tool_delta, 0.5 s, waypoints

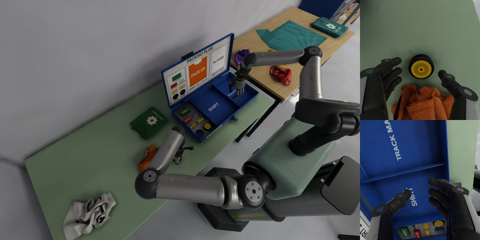R 418 903 790, 1 100 -1, 53 -1 -85, 34, tips 0 -27 145, 23 25 147, 0 25 147, -23 25 147. L 9 1008 348, -1 100 0, -1 0 -100, 76, tips 0 48 145, 23 -46 147, 0 -46 147, -23 -46 147. Base. Camera 1053, 2 85 52, 100 -3 0

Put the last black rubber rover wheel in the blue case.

R500500500500500500499t500500500i500500500m500499500r500499500 L501500518500500500501t500500500i500500500m500500500r500500499 B500500500
